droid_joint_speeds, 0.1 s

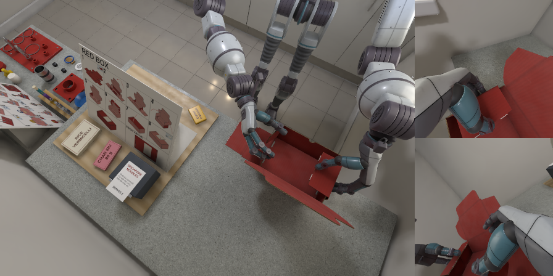R joints 28 26 -45 94 22 -7 87, 687 73 948, 22 95 -22, 97 -19 14, 90, tips 21 3 153, 30 113 155, 6 114 154. L joints 28 16 -4 99 11 -94 87, 726 274 928, 29 -54 -79, -35 -83 44, 73, tips 22 -11 153, 30 -104 154, 6 -105 154. Torso joints 568. Base. Camera 1010 -28 1620, -33 -17 -93, -41 91 -2

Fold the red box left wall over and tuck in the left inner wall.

[-0.01, -0.03, -0.04, -0.17, 0.12, 0.43, 0.08, 0.24, 0.000, 0.000, 0.000, 0.000, 0.000, 0.000, 0.000, 0.000, 0.000, 0.00, 0.00, 0.00, 0.00, 0.00, 0.00, 0.00, 0.39, 0.000, 0.000, 0.000, 0.000, 0.000, 0.000, 0.000, 0.000, 0.000, 0.000, 0.000, 0.000, 0.00]
